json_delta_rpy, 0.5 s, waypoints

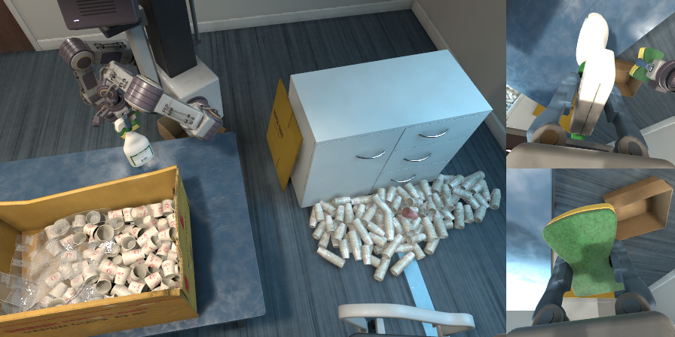R 220 -220 817, -23 0 -97, 1 -100 0, 37. L 239 -31 1041, 0 0 -100, 7 -100 0, 23. Base. Camera 377 933 2067, -32 -42 -85, -79 61 -1

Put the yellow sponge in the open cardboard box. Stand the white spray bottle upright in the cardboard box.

{"right": {"position": {"x": -0.3, "y": -0.2, "z": 0.0}, "rotation": {"roll": 0.0, "pitch": 0.0, "yaw": -0.1}, "grip": 0.48}, "left": {"position": {"x": -0.2, "y": -0.3, "z": 2.2}, "rotation": {"roll": -0.1, "pitch": 0.0, "yaw": 0.0}, "grip": 0.00}, "base": {"forward": -83.6, "left": -81.6, "turn_left": 0.2}}
